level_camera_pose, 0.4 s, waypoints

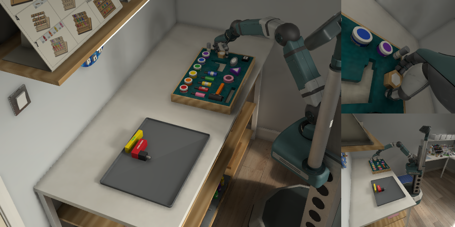R 200 1275 1918, 9 99 8, -61 -1 79, 54, tips 14 12 124, 21 81 125, 4 82 125. Base. Camera 1338, -4 66 75, 100 6 0
R550819729509599508439499579054t500500500i500500500m500500500 B500500500

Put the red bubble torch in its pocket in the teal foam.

R549813728509599509437499578050t502504500i500498500m500499500
